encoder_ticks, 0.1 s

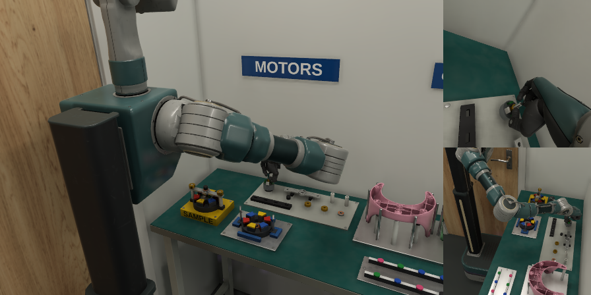R joints 57 40 -77 77 81 -34 -20, 621 -99 45, 6 8 -100, 67 74 10, 9, tips 17 30 106, 18 64 107, 7 44 74, -10 40 66, -21 39 60. Torso joints 771. Base. Camera -541 -541 737, 80 44 -41, 46 -89 -7
2692,2502,1170,2921,2970,1657,1824,9,17,30,106,18,64,107,7,44,74,-10,40,66,-21,39,60,771,0,0,2048

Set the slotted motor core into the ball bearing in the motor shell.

2692,2502,1171,2921,2970,1657,1824,2,17,35,106,18,60,107,7,44,75,-10,40,65,-21,39,60,771,0,0,2048
